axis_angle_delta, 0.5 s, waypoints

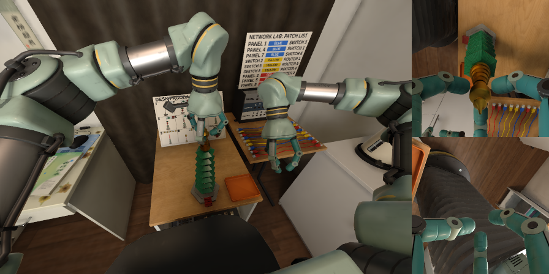R 307 -315 261, -59 1 -80, -80 3 59, 22, tips 0 -16 133, 18 10 147, -18 11 146. L 421 -99 337, 0 0 -100, 84 55 0, 29, tips 0 23 132, 20 -11 132, -20 -11 133. Base. Camera 108 -23 613, 73 -18 -66, -24 -97 0

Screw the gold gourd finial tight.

right position: 0.0 0.0 0.0; gripper: 2.2; thumb: 0.0 0.0 0.0; index: 0.0 0.0 0.1; middle: 0.0 -0.1 0.0
left position: 0.0 0.0 0.0; rotation: 0.00 0.00 1.00 72.7; gripper: 3.0; thumb: 0.0 -0.1 0.0; index: 0.0 0.0 0.0; middle: 0.0 0.0 0.0
base: 0.0 0.0 0.0
